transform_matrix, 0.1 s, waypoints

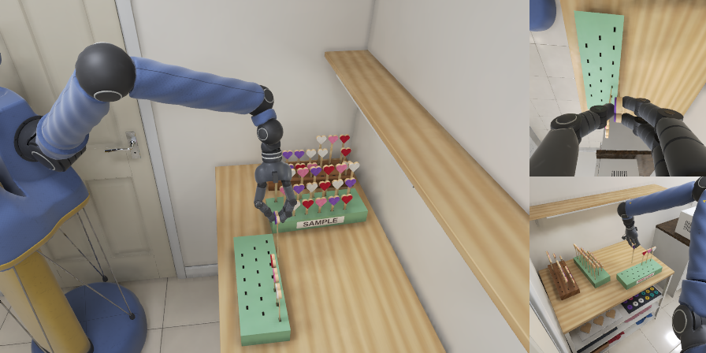R 245 -956 306, -26 -23 -94, 58 -81 4, 7, tips 0 -15 177, 15 14 178, -15 15 178. Base. Camera -531 -1324 1119, 70 37 -61, 47 -88 0
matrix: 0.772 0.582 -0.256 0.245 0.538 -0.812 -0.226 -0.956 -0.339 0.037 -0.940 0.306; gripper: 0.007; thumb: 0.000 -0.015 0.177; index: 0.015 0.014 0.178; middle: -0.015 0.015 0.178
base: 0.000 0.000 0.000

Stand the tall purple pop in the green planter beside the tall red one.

matrix: 0.771 0.582 -0.259 0.218 0.537 -0.813 -0.227 -0.959 -0.343 0.036 -0.939 0.285; gripper: 0.000; thumb: 0.000 -0.007 0.173; index: 0.015 0.008 0.176; middle: -0.015 0.009 0.175
